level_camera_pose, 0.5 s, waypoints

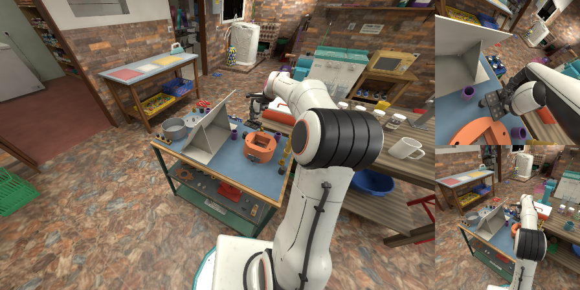R 217 491 722, 0 100 1, -4 -1 100, 2, tips 22 53 177, 33 75 178, 8 78 179, -14 61 80, -31 59 72. Base. Camera 666, 0 71 71, 100 0 0
R554623431500600501496499600002t500500500i500500500m500500500r500500500l500500500 B500500500

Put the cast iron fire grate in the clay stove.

R559618403500600499487501599000t500510497i499497499m500493496l501500500
